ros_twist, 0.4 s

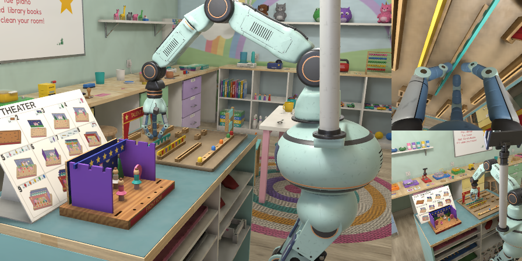R 576 -14 61, -1 -1 -100, 100 0 -1, 21, tips 0 -19 147, 15 9 146, -16 9 147. Base. Camera -120 1361 476, 35 -90 -25, -93 -36 2

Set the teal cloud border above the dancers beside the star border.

twist: {linear: {x: 0.001, y: 0.003, z: -0.065}, angular: {x: 0.00, y: 0.00, z: 0.00}}
gripper: {position: 0.021}
thumb: {thumb_x: 0.000, thumb_y: 0.000, thumb_z: 0.000}
index: {index_x: 0.000, index_y: 0.000, index_z: 0.000}
middle: {middle_x: 0.000, middle_y: 0.000, middle_z: 0.000}
cmd_vel: {linear: {x: 0.000, y: 0.000}, angular: {z: 0.000}}
